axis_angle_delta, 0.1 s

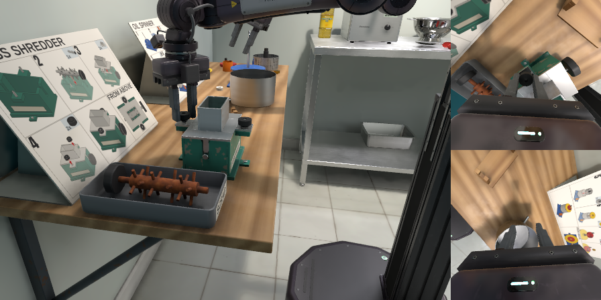R 493 -161 202, 37 6 -93, 90 -28 34, 42. L 516 242 112, 0 0 -100, -61 -79 0, 28. Base. Camera 239 874 351, 25 -87 -43, -96 -28 1

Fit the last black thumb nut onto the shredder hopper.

right position: 0.0 0.0 0.0; rotation: 0.99 0.10 -0.08 0.1
left position: 0.0 0.0 0.1; rotation: 0.00 0.00 -1.00 26.5; gripper: 1.7
base: 0.0 0.0 0.0
